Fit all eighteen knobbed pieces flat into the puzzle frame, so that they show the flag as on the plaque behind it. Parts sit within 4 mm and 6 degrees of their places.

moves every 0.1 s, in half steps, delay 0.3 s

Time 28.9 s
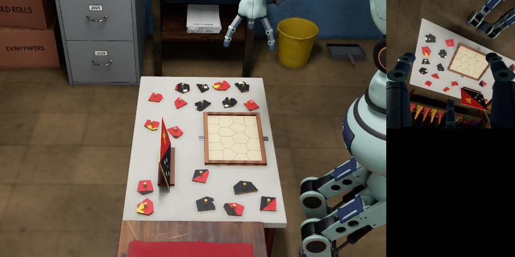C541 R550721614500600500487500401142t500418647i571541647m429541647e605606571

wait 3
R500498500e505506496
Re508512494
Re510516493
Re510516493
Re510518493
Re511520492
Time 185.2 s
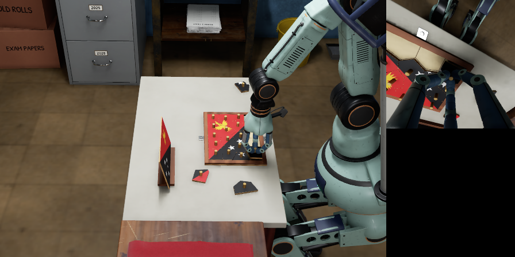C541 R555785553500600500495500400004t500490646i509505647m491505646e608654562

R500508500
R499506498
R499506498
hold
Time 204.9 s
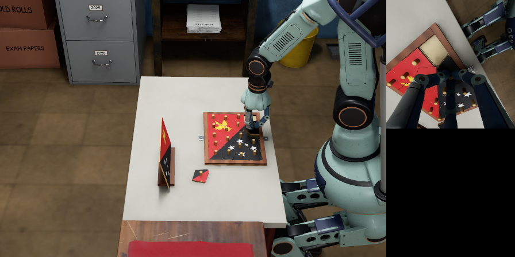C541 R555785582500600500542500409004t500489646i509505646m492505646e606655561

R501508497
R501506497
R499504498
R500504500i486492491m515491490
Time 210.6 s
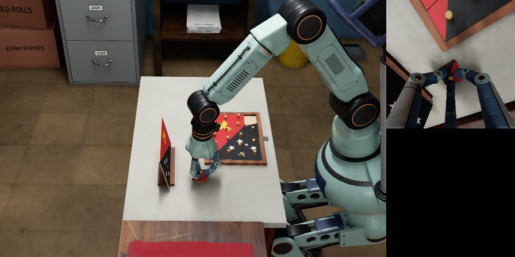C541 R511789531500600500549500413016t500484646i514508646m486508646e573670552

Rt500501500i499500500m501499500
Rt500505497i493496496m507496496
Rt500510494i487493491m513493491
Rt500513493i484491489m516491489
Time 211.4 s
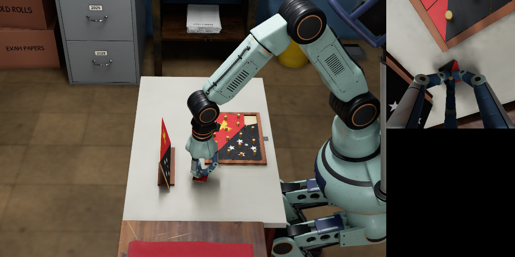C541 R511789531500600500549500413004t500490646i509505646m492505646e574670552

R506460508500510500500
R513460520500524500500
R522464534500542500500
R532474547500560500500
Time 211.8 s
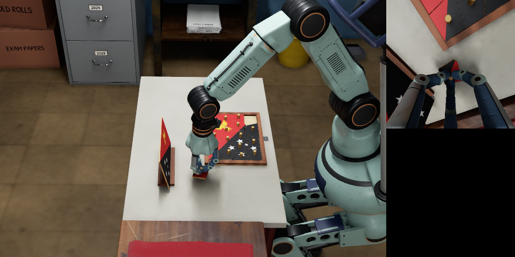C541 R511784531500600500547500412004t500490646i509505646m492505646e575668553

R537488558500574500500
R542498564501582497500
R543500566501584497500
R543500566500586500500
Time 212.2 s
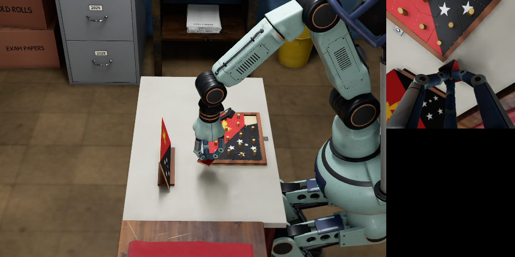C541 R516778538500600500521500402004t500490646i509505646m492505646e583663557

R546500567500586500500
R546500567502586499500
R546500567502586499500
R543500566502584499500
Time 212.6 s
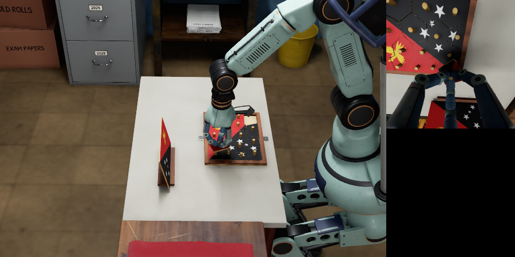C541 R525778552500600500459500409004t500490646i509505646m492505646e592659561

R543500566502584499500
R543500566499584498500
R545500565499586498500
R546500567502586499500i486491491
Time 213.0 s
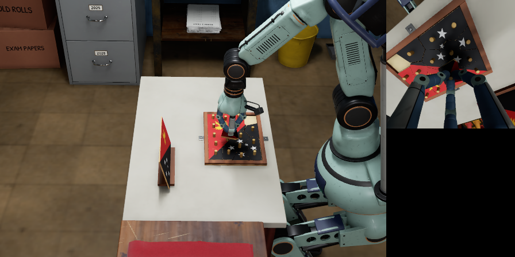C541 R535778566500600500412500452004t500490646i509505646m492505646e600657562

R543498566502584499500
R541500563502580499500
R536500556502570499500
R531506545502556499500
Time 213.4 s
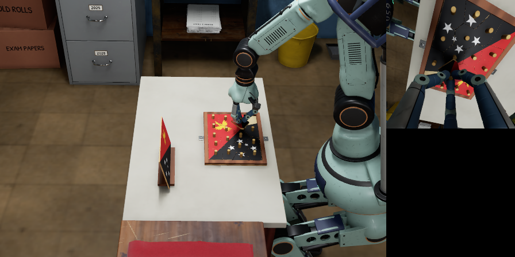C541 R545778581500600499401500514004t500490646i509505646m492505646e605655562

R521516532502542499500
R514526522502528499500
R508528512500516500500
R502526505
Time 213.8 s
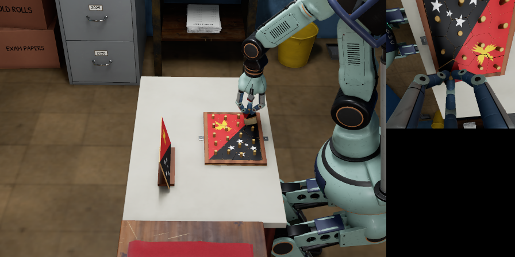C541 R553778594500600500424500566004t500490646i509505646m492505646e606655561

R501520502
R502512499502500499500
hold
R500500500
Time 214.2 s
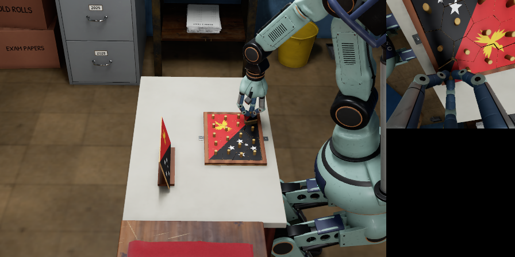C541 R555784596500600500432500573004t500490646i509505646m492505646e602656563

hold
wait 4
R500504500500502500500
R500506500500506500500
R500508500
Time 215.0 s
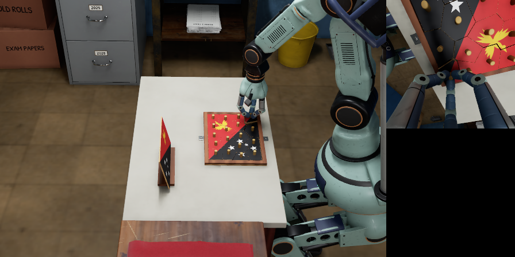C541 R555785596500600500432500573004t500490646i509505646m492505646e601656563

R500508500
R500508500
R500506500
R500504500
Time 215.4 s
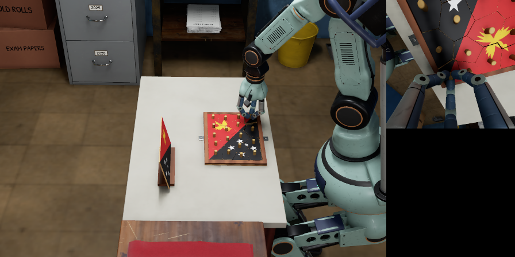C541 R555786596500600500434500575004t500490646i509505646m492505646e600656564

R500504500
hold
hold
hold
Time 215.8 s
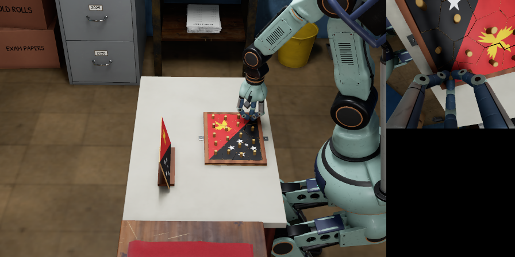C541 R555788596500600500434500575004t500490646i509505646m492505646e599657565

Rt500506497i493495496m507495496
Rt500501500i499500500m501500500
Rt500498500i502501500m498501500
Rt500496500i503502500m497502500
Rt500496499i503502499m497502499
Rt500497500
Rt500498500i502501500m497502500
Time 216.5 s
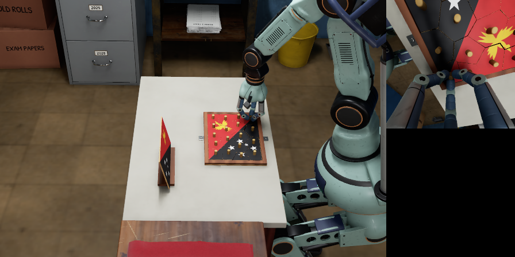C541 R555788596500600500434500575007t500489647i511506647m490506647e599657565

hold
R500494500t500499501i501501501
R500482500
R499468498t500499500
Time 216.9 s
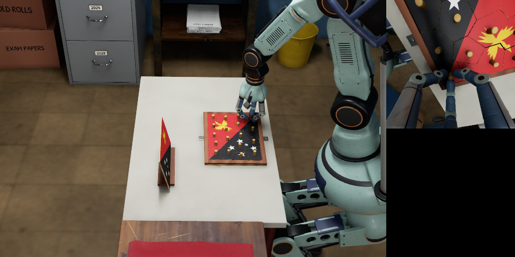C541 R555788596500600500434500575014t500485646i513508646m487508646e599657565

R498460496
R495452494
R491446491
R487440486
